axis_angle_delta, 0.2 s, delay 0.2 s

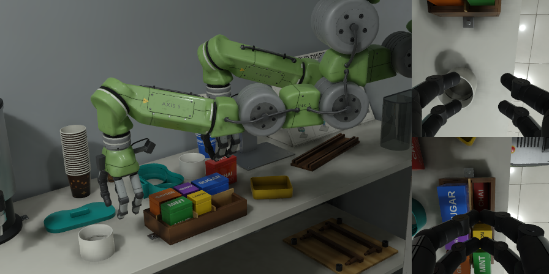R 351 327 179, 0 0 -100, -100 -1 0, 0, tips 18 -7 146, 18 6 147, -18 6 146, -18 -7 146. L 342 614 136, 9 -1 -100, -100 1 -9, 45, tips 19 30 147, 18 -31 147, -18 -30 146, -18 31 147. Base. Camera -712 1098 718, 77 -53 -35, -58 -82 -4

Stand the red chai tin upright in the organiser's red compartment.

right position: 5.2 -3.7 -1.3; rotation: 0.29 0.00 0.96 1.2; gripper: 7.1; thumb: 0.0 -3.6 0.0; index: 0.0 3.8 0.0; middle: 0.0 3.8 0.0; ring: 0.0 -3.7 0.1
left position: 0.0 0.0 0.0; gripper: 4.5; thumb: 0.0 0.0 0.0; index: 0.0 0.0 0.0; middle: 0.0 0.0 0.0; ring: 0.0 0.0 0.0
base: 0.0 0.0 0.0
